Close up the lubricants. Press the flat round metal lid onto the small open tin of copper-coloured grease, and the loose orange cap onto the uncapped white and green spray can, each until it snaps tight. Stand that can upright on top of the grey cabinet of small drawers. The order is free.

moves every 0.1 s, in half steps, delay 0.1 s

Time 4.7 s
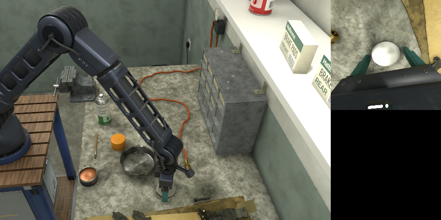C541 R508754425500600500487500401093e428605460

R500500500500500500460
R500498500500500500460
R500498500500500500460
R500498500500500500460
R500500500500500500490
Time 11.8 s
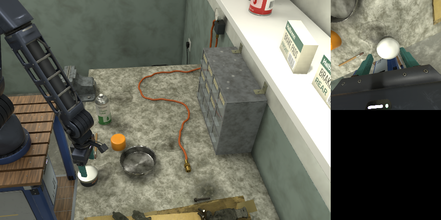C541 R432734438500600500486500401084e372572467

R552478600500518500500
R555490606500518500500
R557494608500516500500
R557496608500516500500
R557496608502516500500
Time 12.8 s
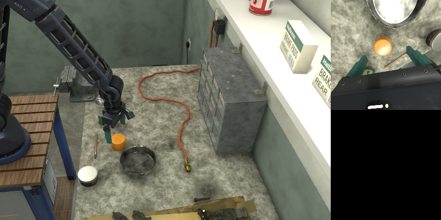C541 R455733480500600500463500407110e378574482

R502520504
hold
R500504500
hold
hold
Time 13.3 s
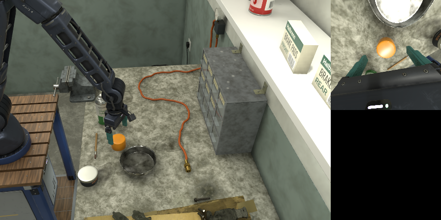C541 R455736481500600500462500408110e383575484

hold
R496516500500500500473
R494534501
R494550503
R498554502e548522512
R500554500e550524512
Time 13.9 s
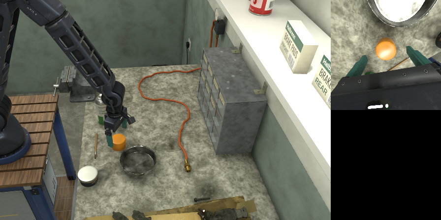C541 R455741481499600500462500408110e387577484

R500554500
R500544500
R500532500
R500516500
hold
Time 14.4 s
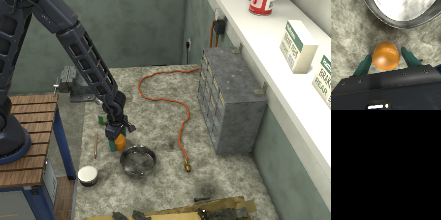C541 R455752481499600500462500408083e397582486

hold
R500500500500500500460
R500500500500500500460
R500500500500500500460
hold
R500500500500500500460
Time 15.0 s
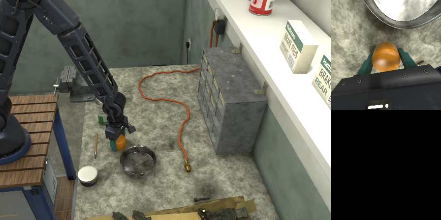C541 R455753481499600500462500408065e398582486

R500500500500500500490
R500496500500502500490
R500476500500504500490
R500450500500510500500
R500418500500516498500
R500394500500520500500
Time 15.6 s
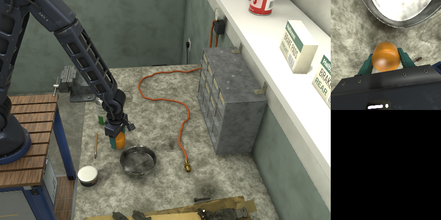C541 R455748481500600500458500409065e395581486

R500378500500522500500
R498372502500524500500
R491374511500526500500
R485380526500530500500
R472400554500532502500
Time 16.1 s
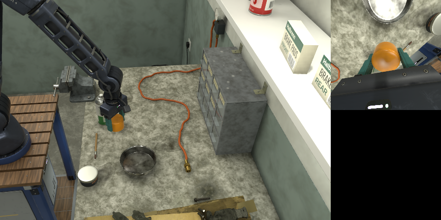C541 R454721482500600500442500418065e371571484

R457422580500532502500
R448444599500528500500
R442458606500526500500
R446478601500520500500
R452496588500516502500
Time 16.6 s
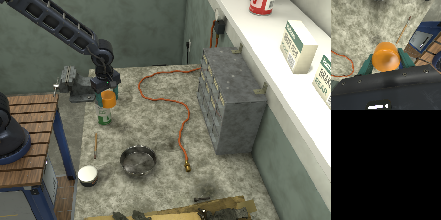C541 R444706501500600499426500433065e351567481

R469514558502512500500
R484522530502510500500
R495520509
R498512504
hold
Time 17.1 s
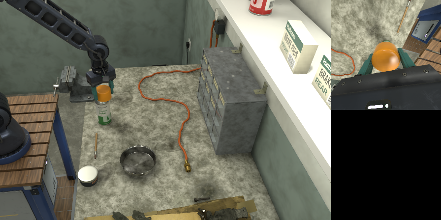C541 R439708511500600500420500439065e349567482

hold
hold
R488504520
R479512539
R472524552
R474534548
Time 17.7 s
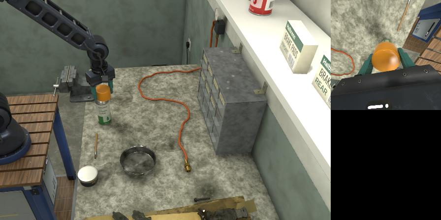C541 R437710514500600500421500439065e349567482

R482544532
R490546515
R498540502
R500530500500500500527
hold
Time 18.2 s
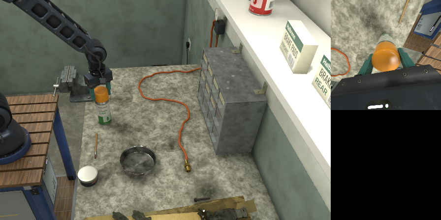C541 R433718521500600500421500439065e355568487

R500506500
hold
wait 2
R500502500
R500520500
R500538500
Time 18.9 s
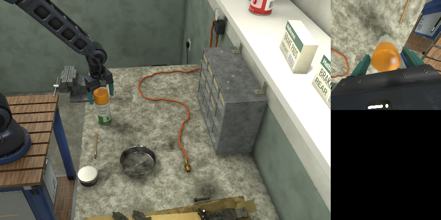C541 R434721521500600500421500439092e357569488

R500550500
R500550500
R500538500
R500528500
R498520500
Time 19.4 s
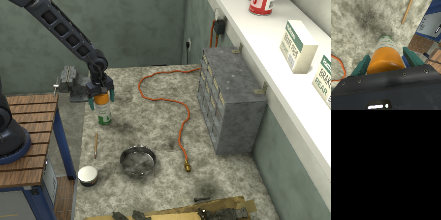C541 R434730520500600500421500439092e364571492

R500520500
R498520500
R498526500
hold
hold
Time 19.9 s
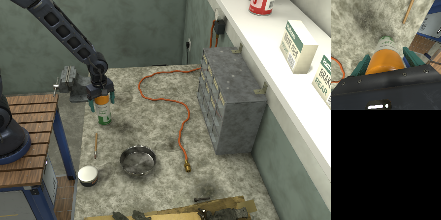C541 R434732521500600500420500439092e367571493

R498524498
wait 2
R498502500
R498482498498500500500
R500474498489500493500
R500472496478500485500
R502480498469500476500
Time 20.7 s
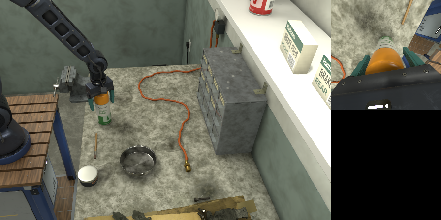C541 R434729520502600496420500439092e364571493

R502486498464500472500
R504488498464500472500
R506490497464500472500
R506492497464500472500
R504496498464500472500
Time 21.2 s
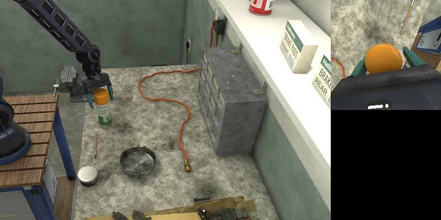C541 R434727519522593471420500439092e359570498

R502498496464500472500
R502500496464500472500
R502502498464500472500
R504504498465500474500
R504506498467500476500
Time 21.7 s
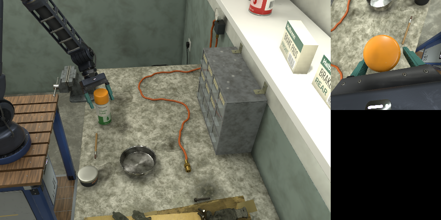C541 R435727519540575448421500439092e360573511

R502504498471500477500
R502504500478500483500
R500502500484500488500
R500502500
hold
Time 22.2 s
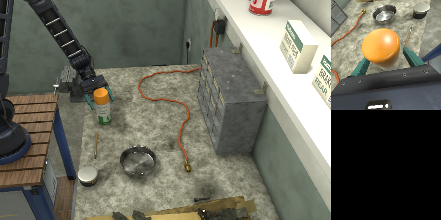C541 R435728519549558435420500439092e363579526

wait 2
R500500500500500500460
R500500500500500500460
R500500500500500500460
hold
R500500500500500500460
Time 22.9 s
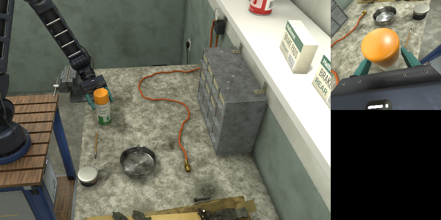C541 R435728518550558435420500439071e363580528

R500500500500500500460
R500500500500500500490
R500500500500500500490
R500486500500498500490
R502464500
R512432501500496500500
R531404504500496500500
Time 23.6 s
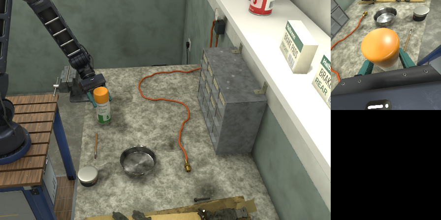C541 R435724518550558435421500439065e362579525

R553396506500488498500
R574404509500478498500
R590416511498470498500
R602420514498468500500
R611420515500470500500
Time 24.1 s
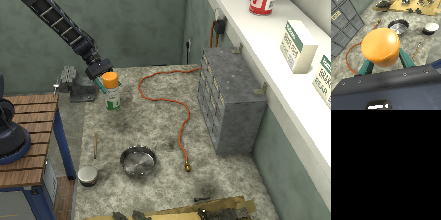C541 R450704520559558443430500428065e355572507

R613418515500470500500
R613418515500472498500
R613418515500472498500
R613420517500472498500
R613420517500470500500
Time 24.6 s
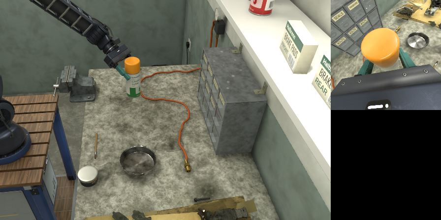C541 R474686523569558457447500415065e354570499

R611420517500470500500
R613418517500472498500
R613420517500472498500
R613420517500472498500
R611420517500470500500e526506511
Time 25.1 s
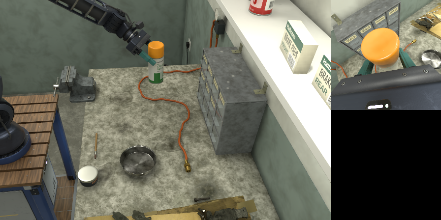C541 R499669527577558473467500406065e357570497

R611418517500470500500
R611422519500468500500
R613428519500466498500
R617438518500468498500
R621448520502474498500
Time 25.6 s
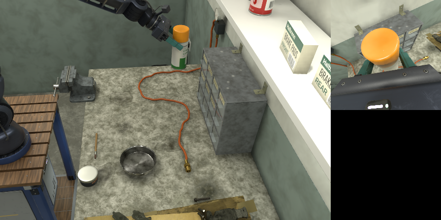C541 R524652531581558492490500400065e365572498

R629460517502482498500
R631472518502486498500
R635484518500486500500
R635494518500486500500
R631504516500486500500
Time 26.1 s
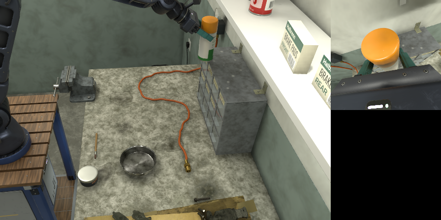C541 R552645535582558503504500400065e385578498

R621516516502486500500
R594528513502488500500
R555538507
R521540506
R504532503
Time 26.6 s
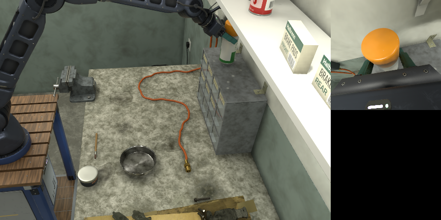C541 R573650537581558510512500401065e408589495

R500522502
hold
hold
hold
R500498500500500500500
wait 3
R500500500500500500519
hold
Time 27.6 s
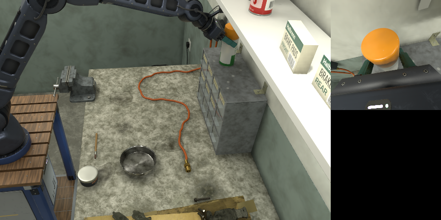C541 R573653537581558510512500401065e409590496

hold
hold
R494500499500500500526
R473500497
R447496494
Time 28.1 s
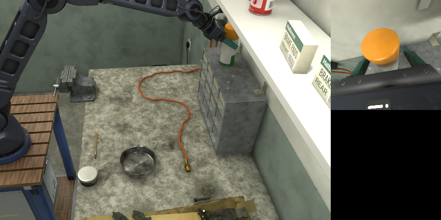C541 R573653537581558510512500401105e409590496

R414492490
R396486486
R390486489
R402488488
R424492491
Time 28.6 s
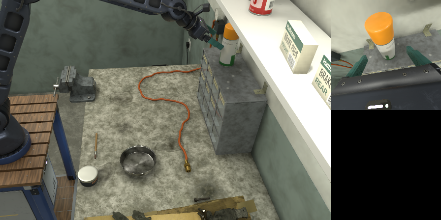C541 R555651535581557510512500401110e393581495

R451494494
R475498497
hold
hold
hold
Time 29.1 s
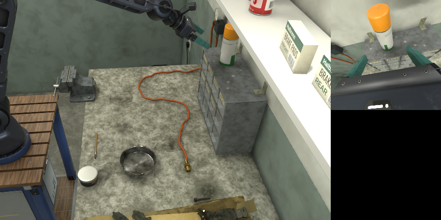C541 R545650534581557510512500401110e383577495

hold
hold
hold
hold
hold
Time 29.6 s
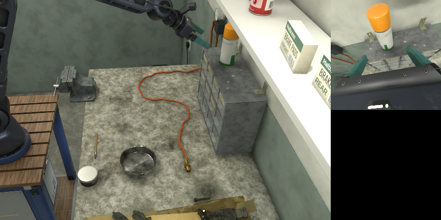C541 R545650534581558510512500401110e383577494

hold
hold
hold
hold
hold
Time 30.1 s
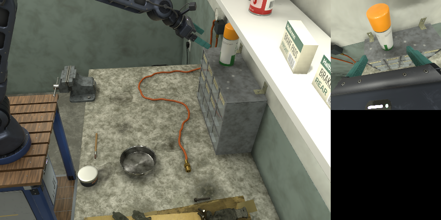C541 R545650534581558510512500401110e383577494

done
